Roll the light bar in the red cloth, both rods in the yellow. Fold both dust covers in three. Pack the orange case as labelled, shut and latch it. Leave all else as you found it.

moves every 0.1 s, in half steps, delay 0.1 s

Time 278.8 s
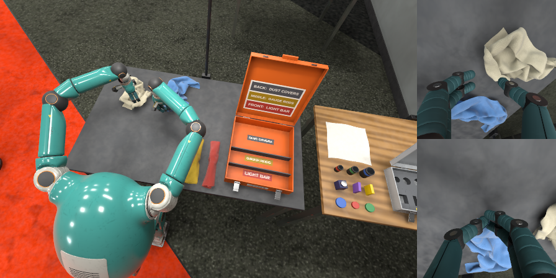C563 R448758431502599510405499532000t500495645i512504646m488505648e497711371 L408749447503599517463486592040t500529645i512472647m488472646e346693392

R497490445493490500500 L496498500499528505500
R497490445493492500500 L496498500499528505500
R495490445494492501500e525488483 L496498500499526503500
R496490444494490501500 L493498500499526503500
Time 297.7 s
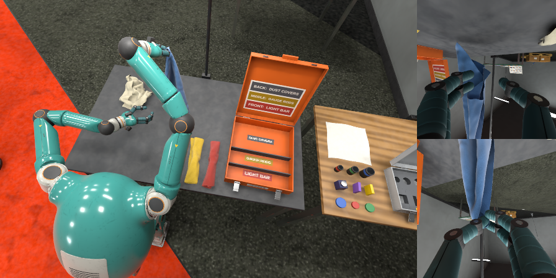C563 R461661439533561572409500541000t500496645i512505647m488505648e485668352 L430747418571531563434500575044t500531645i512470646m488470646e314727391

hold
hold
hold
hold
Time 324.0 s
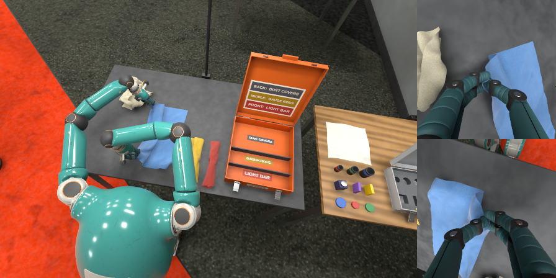C563 R416763361519598511404521483000t500496645i512505646m488505648e480697358 L430763443535593513581477447000t500501645i512498645m488494647e359718382

R470536504500500496500 L469536507499506503500
R473534505500500496500 L473534505499504503500
R481520504 L483520503499502503500
R494506501e492498498
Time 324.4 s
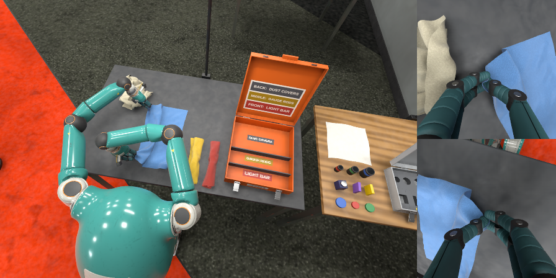C563 R410770362523597511405524482000t500496645i512505646m488505648e472702358 L424770444533594510580478444000t500501645i512498645m488494647e356722382

Re499494498
hold
L500502500
hold
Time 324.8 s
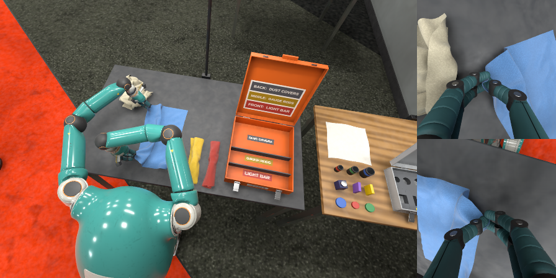C563 R410771362522597511405524482000t500496645i512505646m488505648e471702358 L424771445533594510580478444000t500501645i512498645m488494647e356722382

R497500499499500498500
R491500501497500499500 L492498502
R482502501 L480496505
R478502502496500500500 L475496508
R475502501496500500500 L476496507500502500500
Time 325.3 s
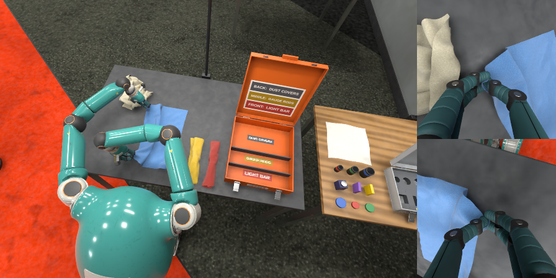C563 R408771362523597510405524482000t500496645i512505646m488505648e469702358 L422770445533594510580478444000t500501645i512498645m488494647e355722382

R475504501496500500500 L480496505
R478504502 L480498505
R479506501497500499500 L481500507
R480508502497498499500 L481500507
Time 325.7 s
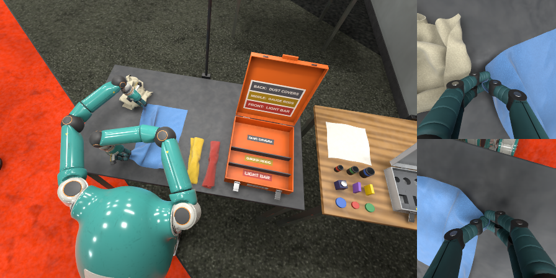C563 R403771362523597507405524482000t500496645i512505646m488505648e464705357 L417770446533594510580478443000t500501645i512498645m488494647e353722381

R480510502496496498500 L481502507
R480510502498496497500 L483502506
R481512500498498497500 L484504505
R484510500498498497500 L484504505
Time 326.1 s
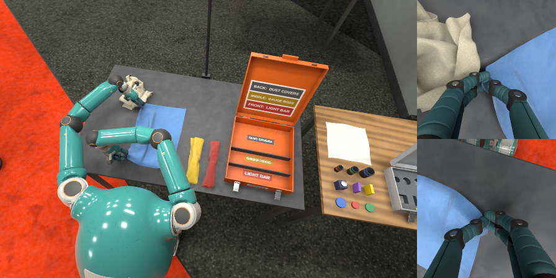C563 R398773363524597505405525479000t500496645i512505646m488505648e459707355 L413770448533594510580478444000t500501645i512498645m488494647e351722381

R489506502 L489502502
L496500500
hold
hold
